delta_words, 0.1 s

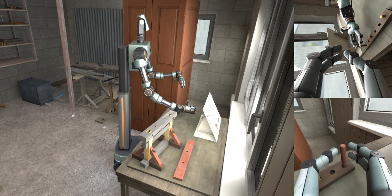R 485 831 1703, 76 20 62, 63 0 -78, 22, tips 0 -20 145, 12 19 147, -12 19 147. L 403 676 1891, 8 26 -96, 2 97 26, 3, tips 0 10 146, 12 -10 147, -12 -10 146. Base. Camera 915, 1 40 92, 100 -3 0

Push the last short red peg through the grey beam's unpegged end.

R left 1 tipaway 0 close 8t500504500i500495500m500495500 L right 0 tipaway 0 close 1t500500500i500501500m500500500 B500500500
